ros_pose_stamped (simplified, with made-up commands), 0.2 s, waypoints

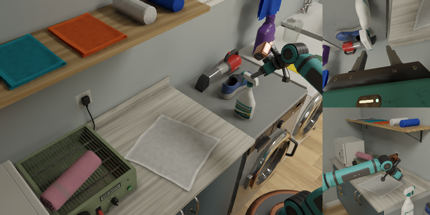R 513 -93 273, 62 0 -78, -1 100 0, 56. Camera -61 1075 1151, 54 -51 -67, -69 -73 0
pose: {position: {x: 0.5133, y: -0.0932, z: 0.2731}, orientation: {x: -0.006, y: 0.944, z: 0.000, w: 0.331}}
gripper: {position: 0.0559}

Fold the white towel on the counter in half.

pose: {position: {x: 0.5023, y: -0.0307, z: 0.2787}, orientation: {x: -0.015, y: 0.951, z: 0.003, w: 0.308}}
